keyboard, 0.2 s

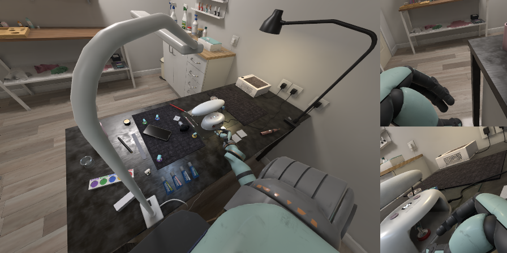R 221 547 475, -62 35 71, 75 0 66, 7, tips 13 25 105, 13 54 106, 6 37 62. L -458 462 -24, 37 82 44, 76 0 -64, 17, tips 13 -24 104, 20 -54 105, 6 -54 106. Base. Head -40 41. Camera 579, 8 74 67, 99 -11 0

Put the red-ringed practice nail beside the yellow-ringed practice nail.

R> d13 f1 w9 e3 x1 index 0 -1 -1
